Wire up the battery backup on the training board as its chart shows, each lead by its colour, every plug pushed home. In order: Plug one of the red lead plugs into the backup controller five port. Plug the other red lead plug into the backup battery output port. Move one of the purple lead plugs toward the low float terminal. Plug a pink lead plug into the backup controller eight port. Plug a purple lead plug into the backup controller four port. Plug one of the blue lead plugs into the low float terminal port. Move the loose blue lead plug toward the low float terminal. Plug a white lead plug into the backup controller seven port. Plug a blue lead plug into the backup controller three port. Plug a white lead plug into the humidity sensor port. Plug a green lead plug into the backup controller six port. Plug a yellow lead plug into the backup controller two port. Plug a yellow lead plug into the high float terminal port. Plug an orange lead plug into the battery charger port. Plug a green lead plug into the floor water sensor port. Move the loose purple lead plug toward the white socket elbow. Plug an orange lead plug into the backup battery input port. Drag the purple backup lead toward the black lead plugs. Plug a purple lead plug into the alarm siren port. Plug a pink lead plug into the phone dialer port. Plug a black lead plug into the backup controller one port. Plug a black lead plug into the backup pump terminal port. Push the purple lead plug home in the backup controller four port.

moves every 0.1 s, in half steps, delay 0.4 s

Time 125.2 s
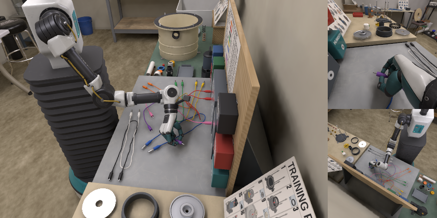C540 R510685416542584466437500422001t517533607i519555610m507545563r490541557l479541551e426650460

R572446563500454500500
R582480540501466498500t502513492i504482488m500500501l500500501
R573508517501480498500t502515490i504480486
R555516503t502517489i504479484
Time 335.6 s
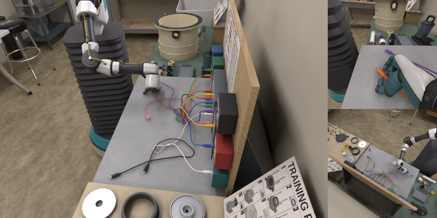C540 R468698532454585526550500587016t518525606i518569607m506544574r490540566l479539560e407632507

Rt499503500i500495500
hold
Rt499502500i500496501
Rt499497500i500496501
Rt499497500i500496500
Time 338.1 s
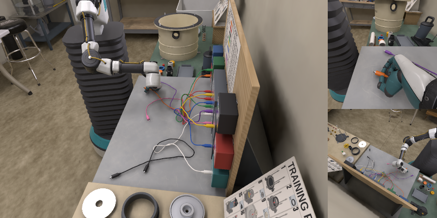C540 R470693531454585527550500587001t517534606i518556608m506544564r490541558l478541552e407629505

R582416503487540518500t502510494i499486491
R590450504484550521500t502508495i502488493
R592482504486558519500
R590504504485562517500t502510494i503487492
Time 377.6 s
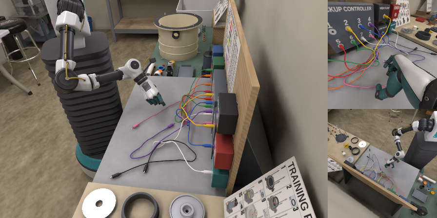C540 R492677478547586518532502405036t516511612i515583614m506543574r490540567l479539560e388631461

B476459527
B476460526
B478461525
B478462525
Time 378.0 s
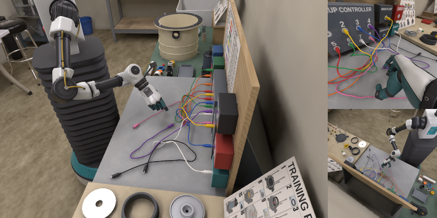C540 R495677468546586521540502408036t516511612i515583614m506543574r490540567l479539560e392631443

B479463525
B480466523
B481467521
B482469520
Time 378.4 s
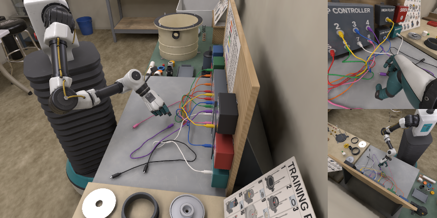C540 R497677458544586525546502411036t516511612i515583614m506543574r490540567l479539560e397631426

B483471519
B484473518
B485475517
B487478515
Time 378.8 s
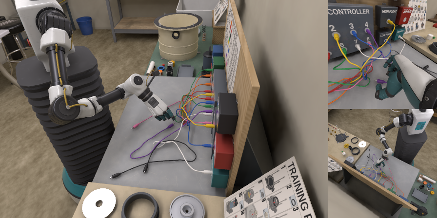C540 R501677451542586527552502415036t516511612i515583614m506543574r490540567l479539560e402631412

B489481513
B490484511
B492487509
B494489507
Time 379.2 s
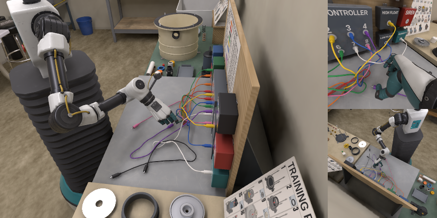C540 R504677445541586530557502418036t516511612i515583614m506543574r490540567l479539560e408631401

B496492505
B497495503
hold
hold
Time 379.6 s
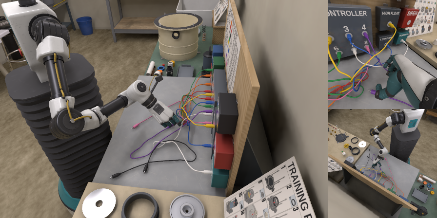C540 R506677441540586531559502420036t516511612i515583614m506543574r490540567l479539560e411631394

hold
hold
hold
R490484505498496499500
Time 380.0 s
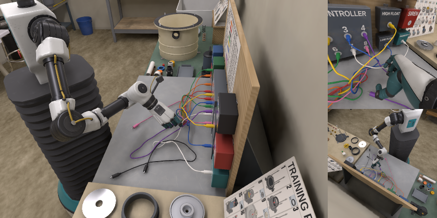C540 R506677440539586531560502420036t516511612i515583614m506543574r490540567l479539560e412631392

R478472510497494495500
R453480517500492494500
R435504520504492495500
R446536519504494495500
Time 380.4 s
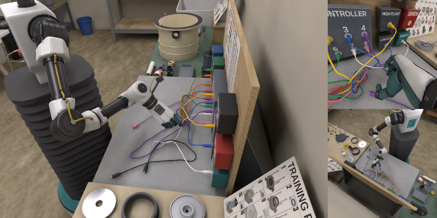C540 R506677440539586531560502420036t516511612i515583614m506543574r490540567l479539560e412630391

R473558516503496497500
R492560515
R502544510500496500500
R503522505
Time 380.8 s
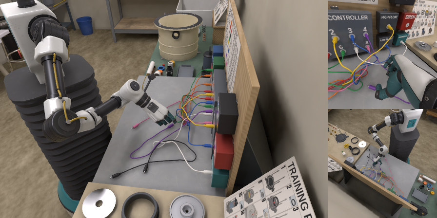C540 R498674443540585533564500423036t516511612i515583614m506543574r490540567l479539560e408627387

R502506501
hold
hold
R506500508500502500500t501506495i501494494
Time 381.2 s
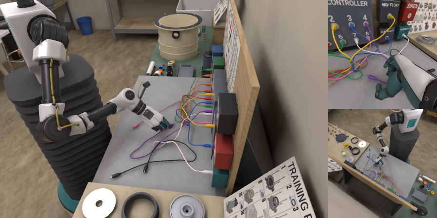C540 R495685445541584535566500425036t516511612i515583614m506543574r490540567l479539560e396639397

R512504513500504500500t501512494i501488494
R515508516499504502500t501511495i501489495
R515512516499504502500t501509498i501494499
R514516515500504500500t500502499i501495498m500500499r500500498l500500499
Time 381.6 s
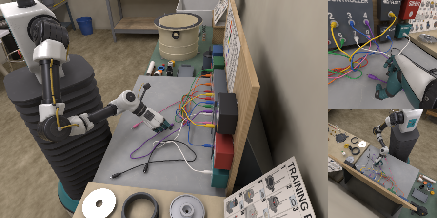C540 R495686445541584536566500425036t516511612i515583614m506543574r490540567l479539560e395639397

R514518515500504500500t500499500i500497500m501500500r500500499l501500500
R514520515t500499500m500500501
R512522516500502500500t500501500m500500501l500500501
R508524512500502500500t501508498i502492497m500500498r500500499l500500499
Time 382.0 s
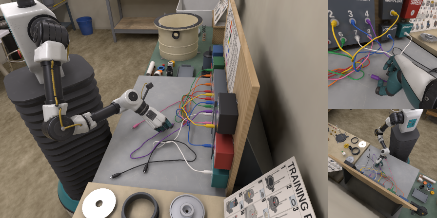C540 R497688447541585534564500423018t517523606i517571607m506543574r490540567l479539560e396644404

R503526505t500502500i500499500m500500499r500500501l499500500
R500522500t501505499i501496499m500500499r500500499l500500499
R499516502t500498501i499504502m500500501r500500501l500500501
R499508502
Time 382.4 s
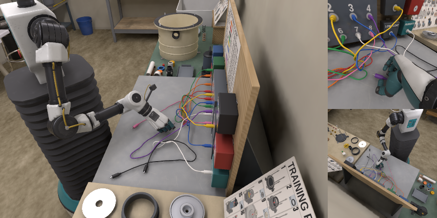C540 R500693450542585534563500422016t517524606i517568607m506543575r490540566l479539559e396649411

hold
hold
Rt500503501i500496501
hold
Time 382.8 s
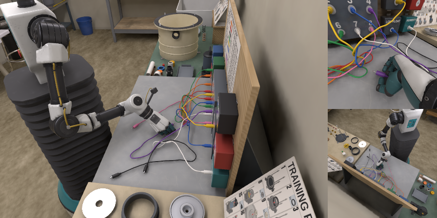C540 R501698450542585533562500422010t517529605i518564607m506543573r490540565l478539559e395651414

Rt500504500i500495500
Rt500503500i501495500
Rt500503500i501495500
Ri500495500
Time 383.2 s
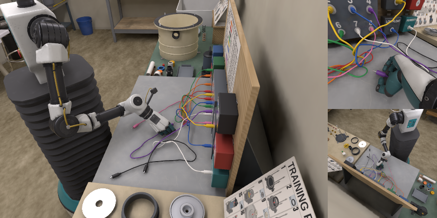C540 R501698450542584533562500422012t518528606i518566608m506543574r490540566l478539560e395651414

Rt499503500i500495500
Rt500502498i501496498r500500499l500500499
Rt500511495i502489494m500500498r500500497l500500498
Rt502519489i504482488m500500497l501500497
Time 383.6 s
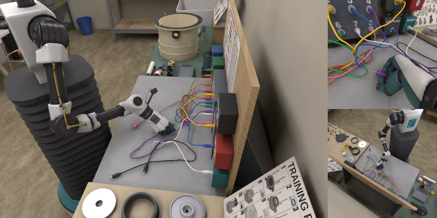C540 R501698450542584533562500422004t518532606i519560608m506543574r490540566l478539560e395651414

Rt502520489i504482488m500500497r500500497
Rt502520489i504482488m500500497r500500497l501501497
Rm500500497r500500497
Rm500500497r500500497l500500498
